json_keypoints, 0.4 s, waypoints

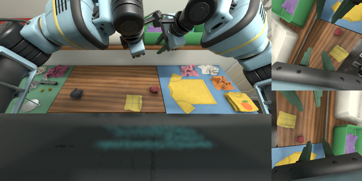R 492 -107 1206, 49 29 -82, 79 26 56, 33. L 461 -4 1208, 60 -11 -79, -79 -27 -56, 32. Base. Head 0 54. Camera 80 0 1434, 58 0 -81, 0 -100 0
{"right": {"points": [433.3, -141.1, 1305.0, 471.2, -113.7, 1191.4, 512.6, -99.9, 1220.7]}, "left": {"points": [389.5, 8.7, 1303.8, 440.7, -11.2, 1194.0, 481.8, 2.8, 1223.0]}, "base": [0.0, 0.0, 0.000], "head": [0.002, 0.949]}

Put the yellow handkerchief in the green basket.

{"right": {"points": [438.6, -131.8, 1229.8, 451.6, -109.6, 1109.4, 496.7, -85.9, 1131.4]}, "left": {"points": [364.7, 5.3, 1226.9, 398.6, -17.1, 1110.3, 445.5, 8.3, 1133.6]}, "base": [0.1, -0.1, 0.000], "head": [0.001, 0.948]}
